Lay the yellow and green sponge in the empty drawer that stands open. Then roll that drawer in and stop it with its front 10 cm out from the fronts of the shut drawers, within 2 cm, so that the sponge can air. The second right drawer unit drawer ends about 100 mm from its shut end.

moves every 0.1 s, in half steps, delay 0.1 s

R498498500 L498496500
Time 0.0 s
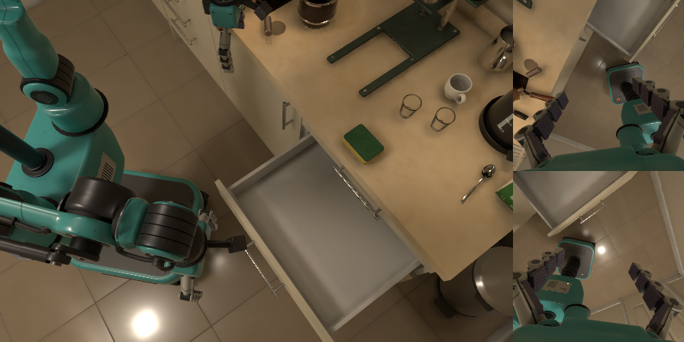C568 R465682277500600500482500402116e361609302 L479677398500600500482500402116e371608395

L510498494500504498500
L528502487498510494493
R498496500 L559508474496520486500
L589514462495528480488
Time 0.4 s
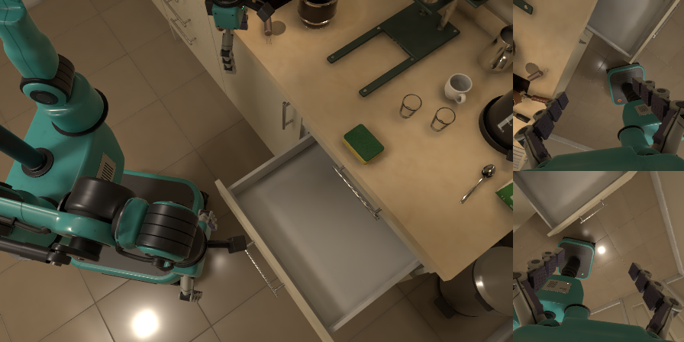C568 R465682277500600500482500402116e361609302 L482677396502600500479500402116e373608395

L611520451493534476500
L623524447491538476492
L627528445489540474500
L629530445487540474497
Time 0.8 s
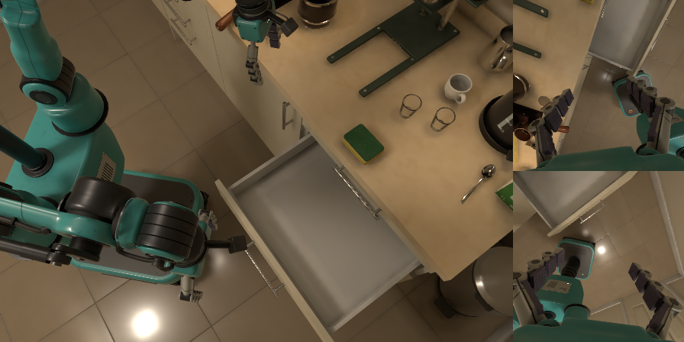C568 R465682277500600500482500402116e361609302 L500681389513599494460500408100e382611395

L628534443487540474500
L628538443485538476497
L625544445485536478500
L623550447485534480500
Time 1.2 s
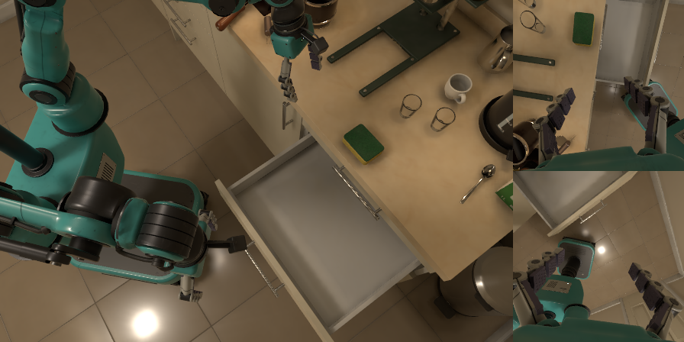C568 R465682277500600500482500402116e361609302 L522688379523596482440500420094e397617394

L621556447484534482500
L617560449482532482500
L607560453484530484500
L595558458486524486497
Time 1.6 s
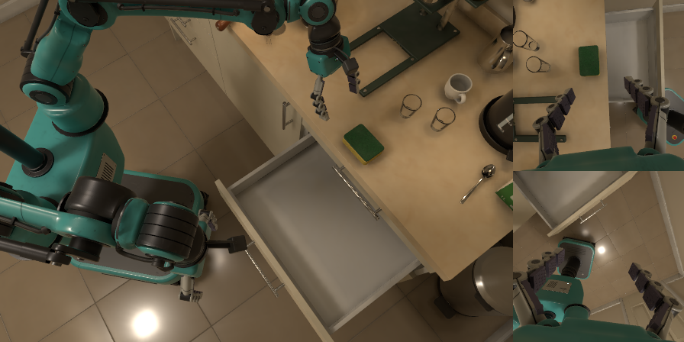C568 R465682277500600500482500402116e361609302 L542697370528591469426500433094e415629393

L575550468488518490500
L555538475490512492500
L532524487494508496500
hold
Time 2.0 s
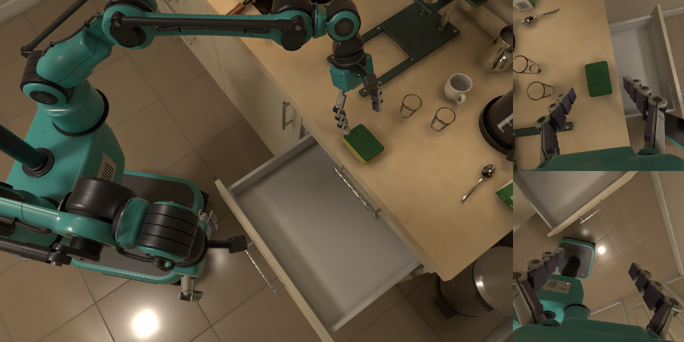C568 R465682277500600500482500402116e361609302 L555706365529587460419500441091e428644393

L502502498
hold
hold
hold
hold
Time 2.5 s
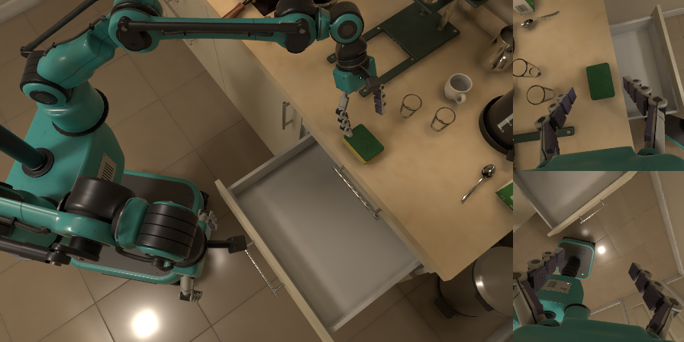C568 R465682277500600500482500402116e361609302 L556707364529587459418500442091e430647393

hold
hold
L496494500
L496492500
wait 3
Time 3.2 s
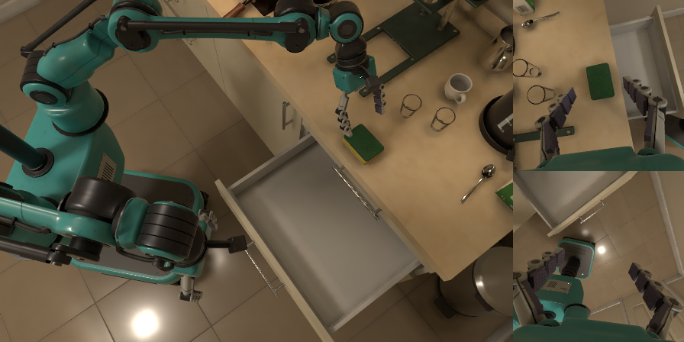C568 R465682277500600500482500402116e361609302 L556707364529587459418500442091e430647393

L502516492
L508538482
L513564474500502498500
L515578474
L511576480
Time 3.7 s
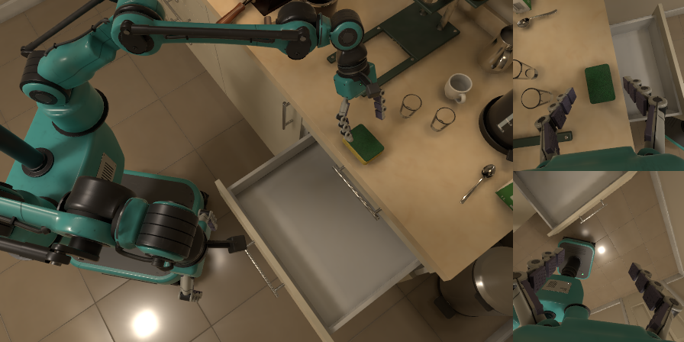C568 R465682277500600500482500402116e361609302 L557712362529587459418500443091e432649392

L504564488
L500548494
L498536498
L498522500
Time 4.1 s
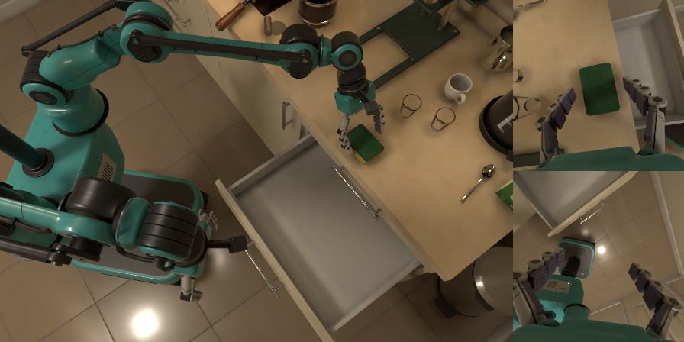C568 R465682277500600500482500402116e361609302 L559724359529586459418500443091e434654391

hold
hold
L496496500500500500460
L496496500500500500460
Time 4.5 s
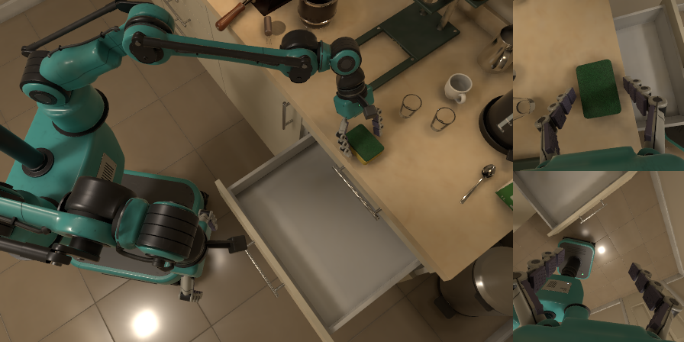C568 R465682277500600500482500402116e361609302 L559728359529586459418500443091e435655391

L498496500500500500460
L498496500
L498496500500500500474
hold
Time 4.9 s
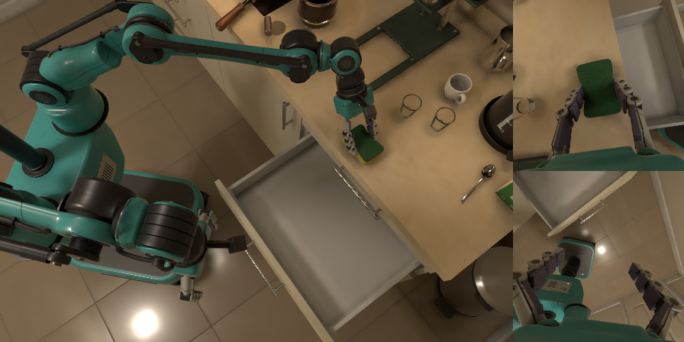C568 R465682277500600500482500402116e361609302 L559727359529586459418500443053e435655391

hold
hold
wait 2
L498478500
L496454498
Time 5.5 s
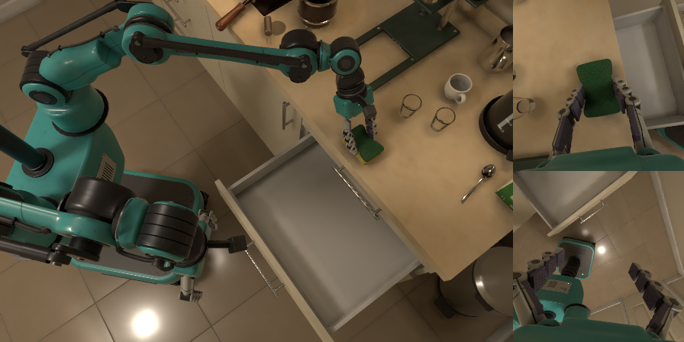C568 R465682277500600500482500402116e361609302 L559727359529586459418500443050e435655391

L488426494
L476414483
L455428471
L433454456
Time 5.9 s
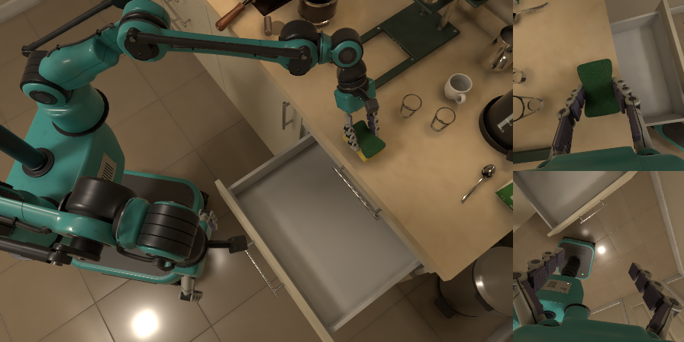C568 R465682277500600500482500402116e361609302 L558718358529586459418500443050e432651391

L413490442
L400516431
L394540427
L394554429
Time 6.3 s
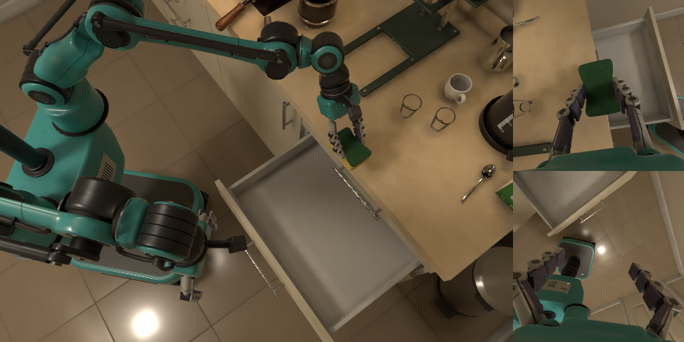C568 R465682277500600500482500402116e361609302 L545714350529586459418501443050e422637388

L398568433502500502500
L406578438
L413590444
L423600450500500502500
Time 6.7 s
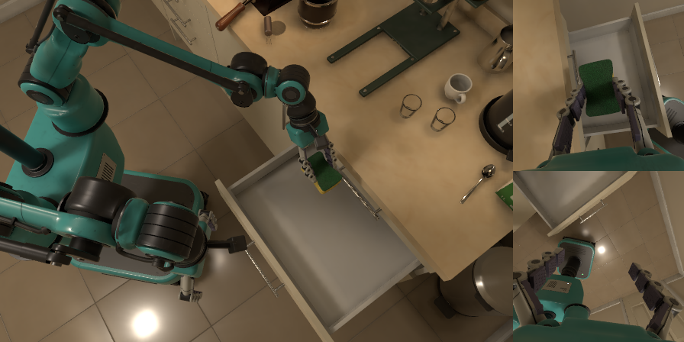C568 R465682277500600500482500402116e361609302 L528725338530586459418501443050e414629383

L433610458
L443618464
L455624471
L463628477
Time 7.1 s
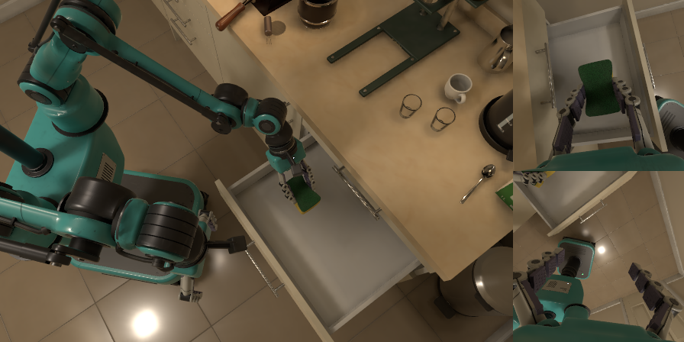C568 R465682277500600500482500402116e361609302 L517744330530586459418501442050e416632379

L470632481
L476632487
L482634492
L488632496
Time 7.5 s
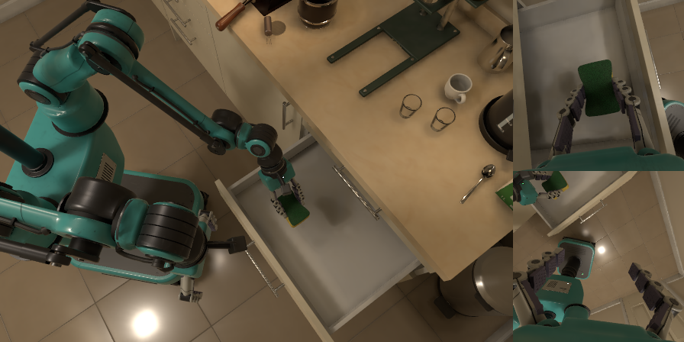C568 R465682277500600500482500402116e361609302 L511766327529586459418500442050e424643374

L492624498
L496610500
L498588500
L498568502
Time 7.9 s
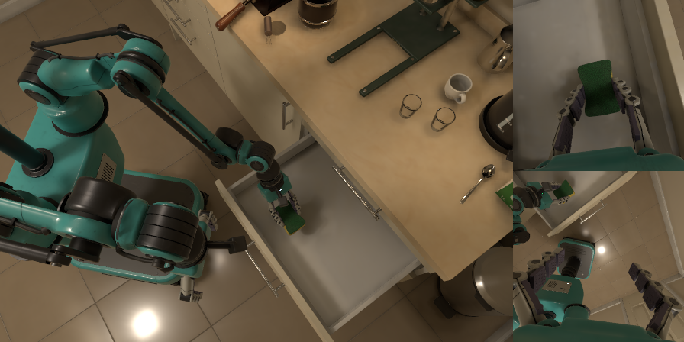C568 R465682277500600500482500402116e361609302 L510788326529586459418500442050e433659370

L498550502
L498538502
L498522502
hold
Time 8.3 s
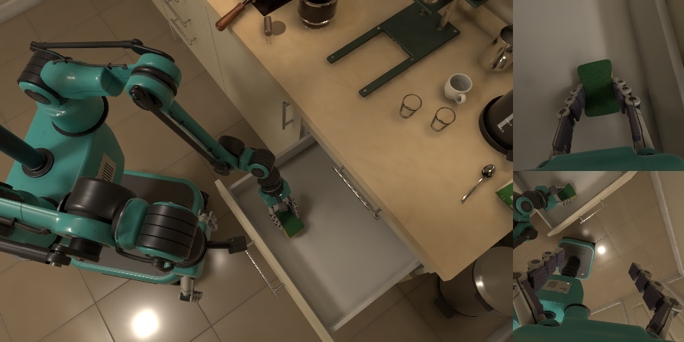C568 R465682277500600500482500402116e361609302 L510799326529587459418500443050e436668369

hold
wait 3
L500498500
L502498500
hold
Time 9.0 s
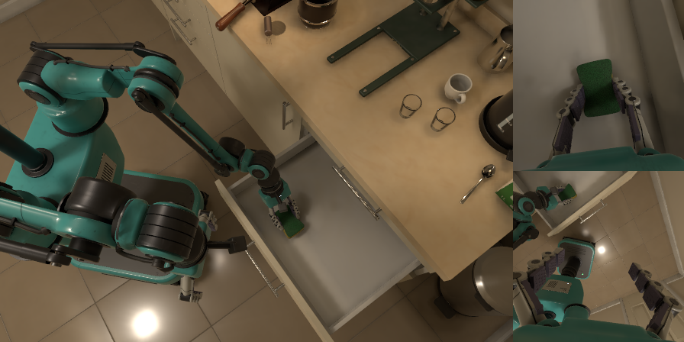C568 R465682277500600500482500402116e361609302 L510800326529587459418500443050e436669369

hold
hold
L498498502500500500533
hold
hold
L500498500
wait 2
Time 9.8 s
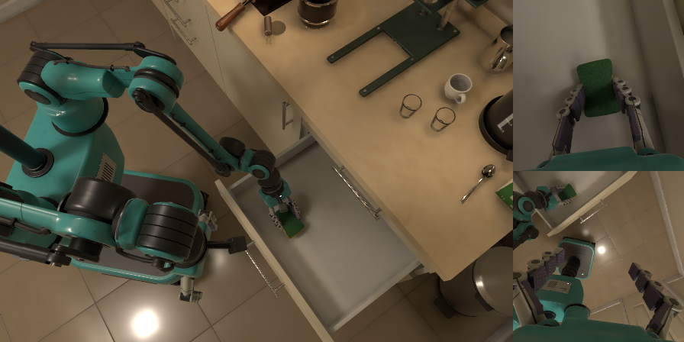C568 R465682277500600500482500402116e361609302 L510800326529587459418500443050e436669369

hold
hold
L498492500
L498476500498496500500
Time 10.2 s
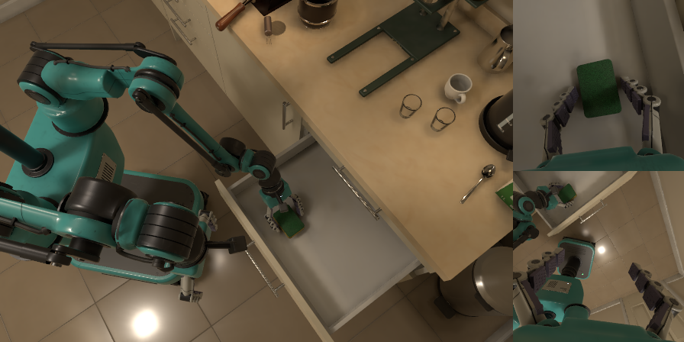C568 R465682277500600500482500402116e361609302 L510801326529587459418500443083e437670369

L498454502498492498500
L500422502496484498500
L500394502496480496500
L498374500496474496500
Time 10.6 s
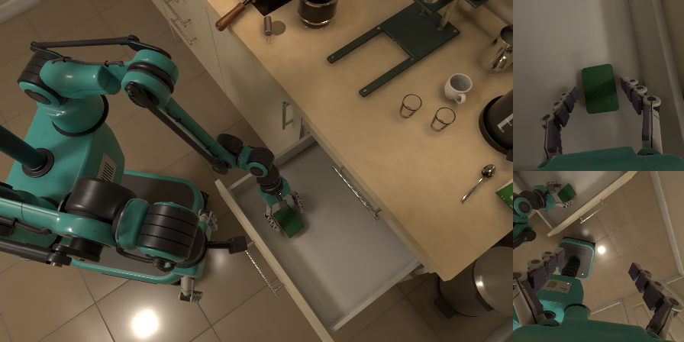C568 R465682277500600500482500402116e361609302 L510793326532586460421500438083e435664370

L496368496494472494472
L488378486494468494500
L479396471492464492460
L465424453492460490464
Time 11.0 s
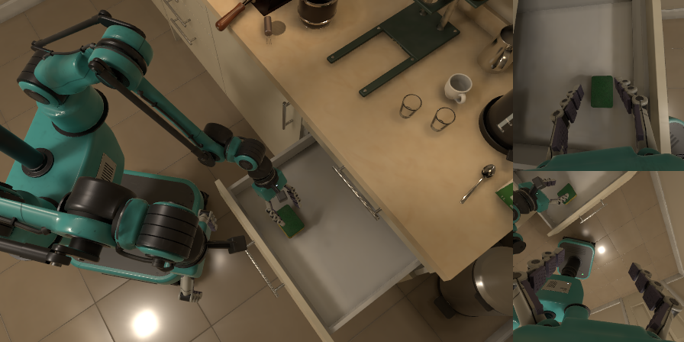C568 R465682277500600500482500402116e361609302 L509772325540584464433500426051e426647370

L456452437492458490460
L446476425494456490500
L440492418494454490500
L438500416494454488500
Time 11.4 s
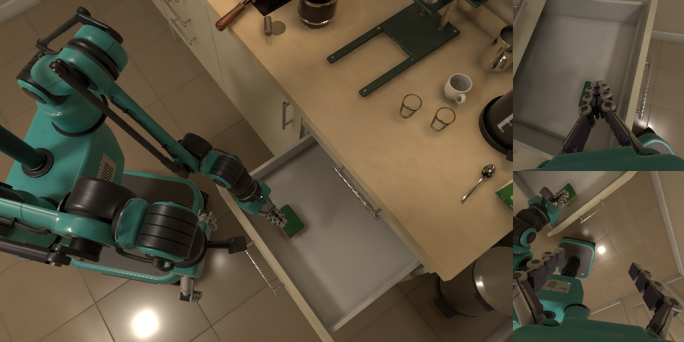C568 R465682277500600500482500402116e361609302 L502765314552581472453500412000e416639363

L436502414494454488500
L436504414496454488500
L436504416496454488500
L440506420498456488500
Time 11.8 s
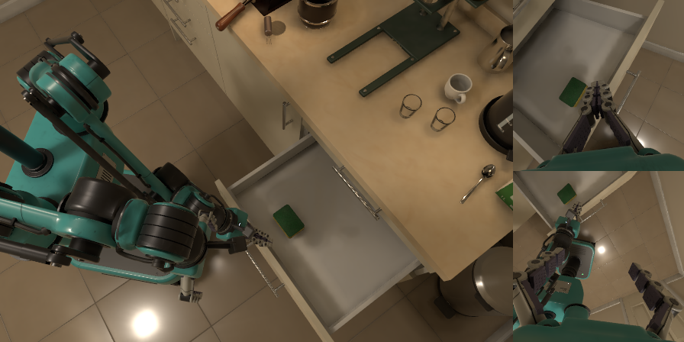C568 R465682277500600500482500402116e361609302 L492766300563576486478500403000e409641350

L446512427498458490500
L458530441498464492500
L471550457498472492500
L489568478498482494500
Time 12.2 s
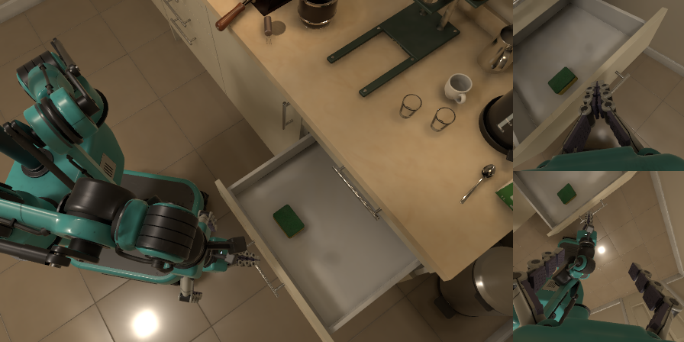C568 R465682277500600500482500402116e361609302 L483769288569572501501500400000e402647337

L502576496500490498500
L510566506500494500500
L510550508
L506528506
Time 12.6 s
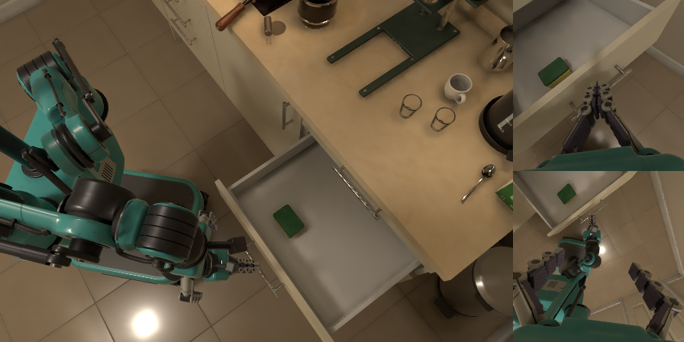C568 R465682277500600500482500402116e361609302 L484781286571571506508500400000e404660330

hold
hold
hold
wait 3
L498494502
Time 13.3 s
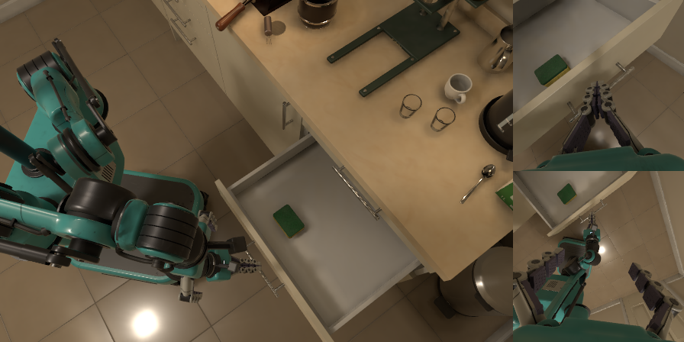C568 R465682277500600500482500402116e361609302 L484784287570571506508500400000e405663329

hold
hold
hold
L510496510
L520496517
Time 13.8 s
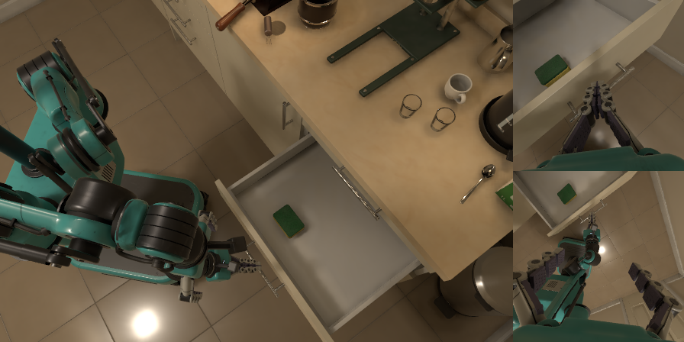C568 R465682277500600500482500402116e361609302 L484784287570571506508500400000e405663329

L529498523
L533498525
L539498529
L545496533
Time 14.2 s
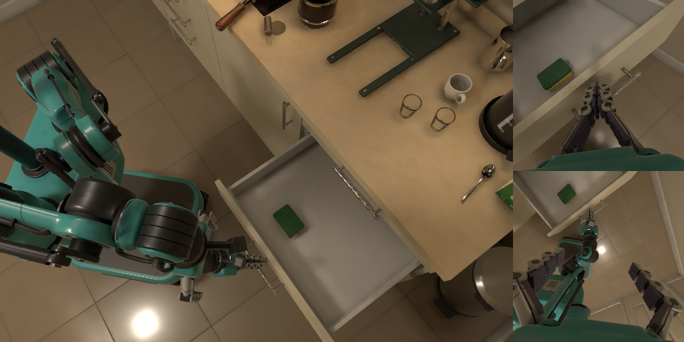C568 R465682277500600500482500402116e361609302 L489784290570571506508500400000e407663331

L563496546
L579496556
L586496562
L590496564500500498500
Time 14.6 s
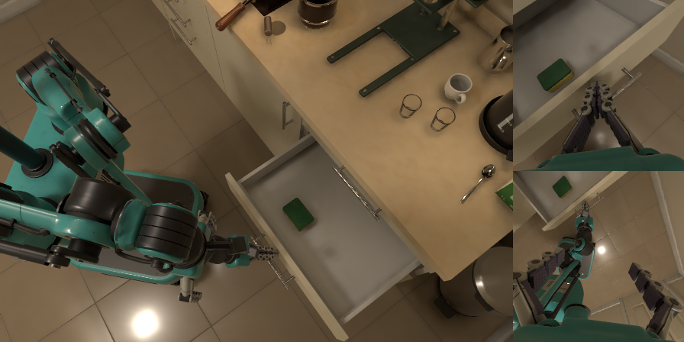C568 R465682277500600500482500402116e361609302 L499784297570571505508500400000e412663335

L590496564
L590496564
L590496562
L588496562
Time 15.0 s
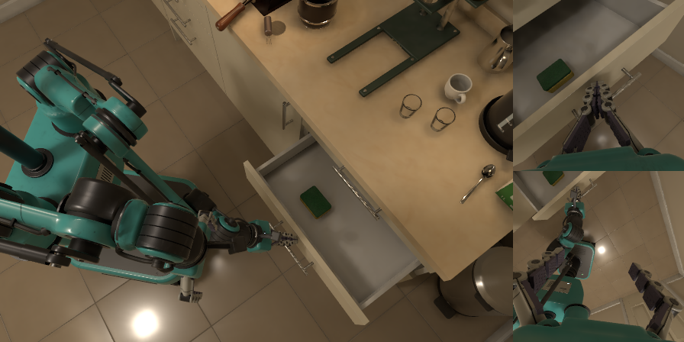C568 R465682277500600500482500402116e361609302 L514784307570571505507500400000e420665342

L586496560
L581496558
L573496554
L565496548
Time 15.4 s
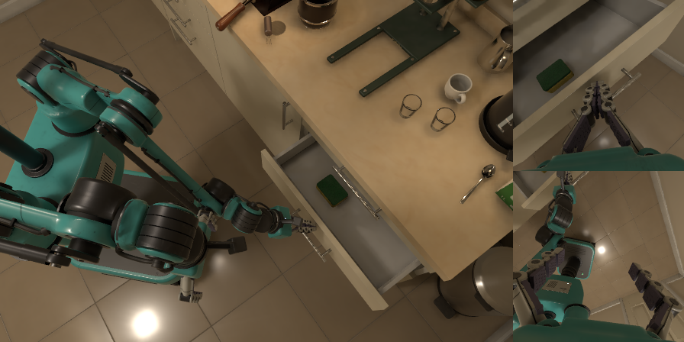C568 R465682277500600500482500402116e361609302 L528784317570571505507500400000e426667349

L555494539
L545496533
L533496527
L524496519
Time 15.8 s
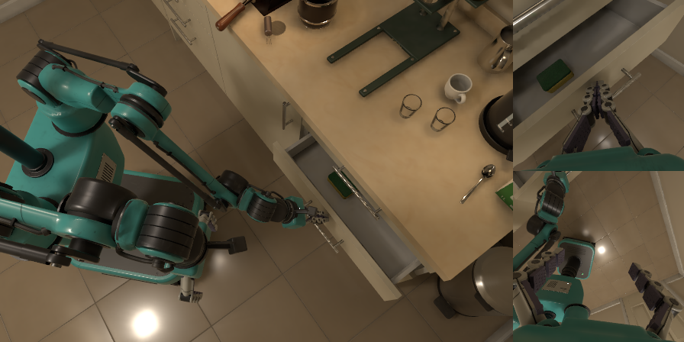C568 R465682277500600500482500402116e361609302 L537784323570571505507500400000e430670354

L514496512
hold
hold
hold
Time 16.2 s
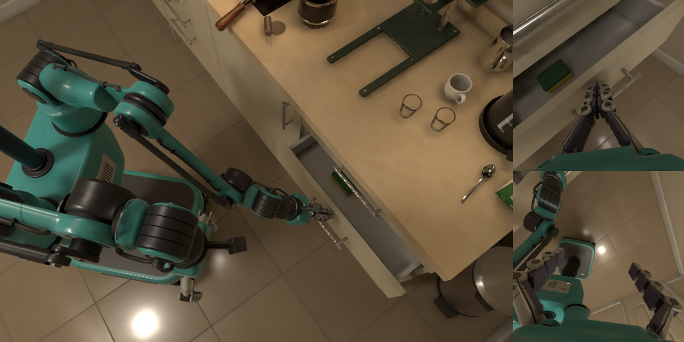C568 R465682277500600500482500402116e361609302 L540784325570571505507500400000e431671355

L484490492
L468482481500502500540
L443466463500502500540
L425450450500500500540
L417432446500500500540
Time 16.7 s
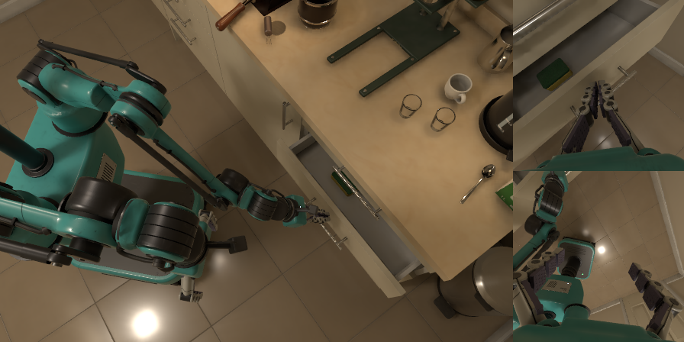C568 R465682277500600500482500402116e361609302 L536782322570571505507500400012e429668354

L419420448500500500540
L431418456500500500540
L445422465500500500540
L461438475500500500529
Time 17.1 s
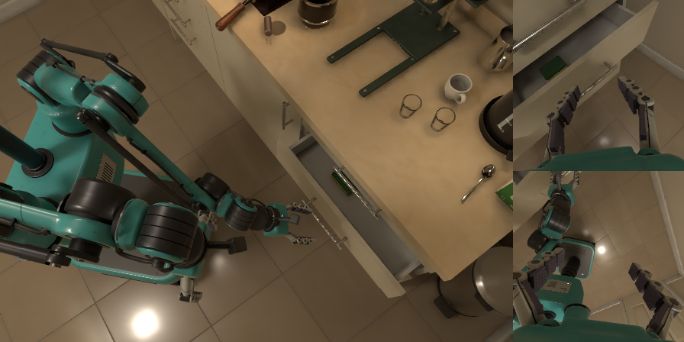C568 R465682277500600500482500402116e361609302 L522770313571571505507500400087e421655350

L472454483
L484472492
hold
hold
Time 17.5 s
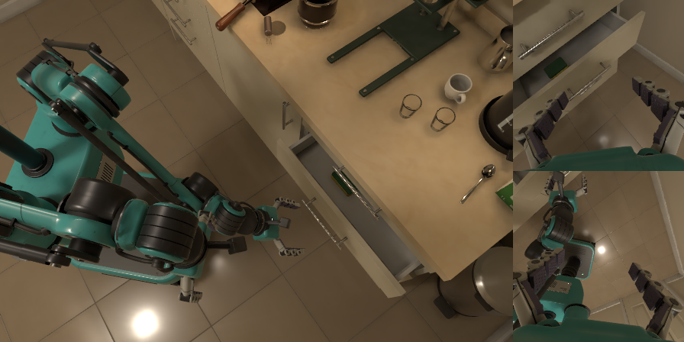C568 R465682277500600500482500402116e361609302 L517762309570571505507500400116e415648349

hold
hold
hold
hold
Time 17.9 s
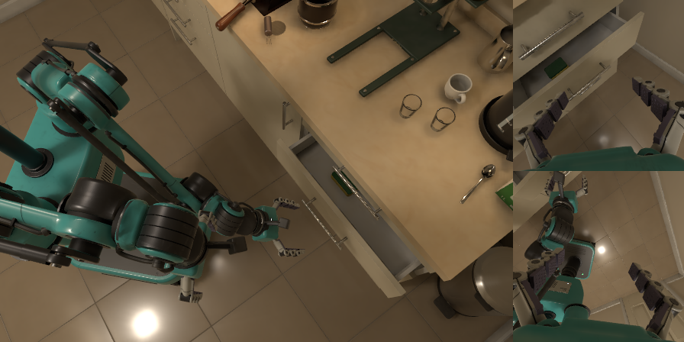C568 R465682277500600500482500402116e361609302 L517761309570571505507500400116e415648349

hold
hold
hold
hold
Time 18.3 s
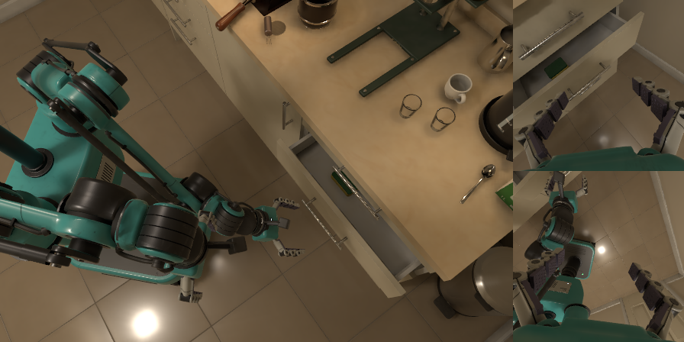C568 R465682277500600500482500402116e361609302 L517761309570571505507500400116e415648349

done
